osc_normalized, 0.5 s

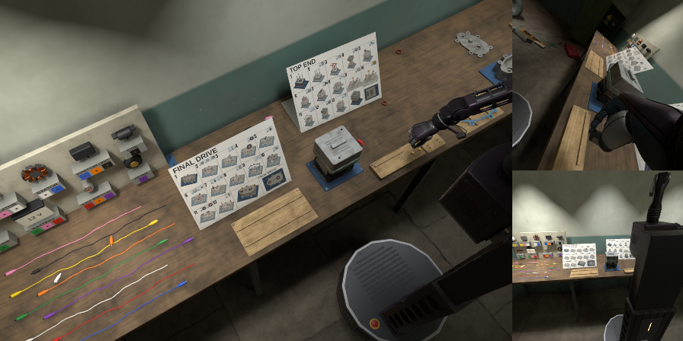R 358 -145 169, 0 1 -100, 32 95 0, 0, tips 14 34 101, 16 45 102, 5 37 61, -8 34 54, -18 33 50. Base. Camera -43 695 1407, 44 -19 -88, -49 -87 -5

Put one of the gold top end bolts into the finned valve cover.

[0.087, -0.329, -0.343, -0.009, -0.004, -0.678, 0.80, -0.017, -0.152, 0.065, -0.019, 0.142, 0.069, 0.000, 0.000, 0.011, 0.000, 0.000, 0.012, 0.001, 0.000, 0.009, 0.000, 0.000, 0.000]
